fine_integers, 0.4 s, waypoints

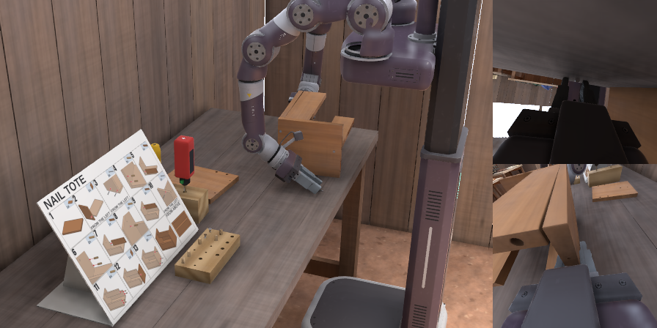R 343 -155 837, -7 94 -34, 100 8 0, 20. L 183 174 778, -80 -15 -58, 19 -98 0, 25. Base. Camera -264 1884 1663, 33 -85 -42, -93 -36 0
34277,-15507,83662,-13926,-15070,-9760,2024,18292,17388,77842,27049,2501,-13912,2505,0,0,0

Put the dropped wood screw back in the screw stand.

34237,-15499,83671,-14002,-15104,-9772,0,18238,17321,77821,27062,2493,-13873,13,0,-6,0
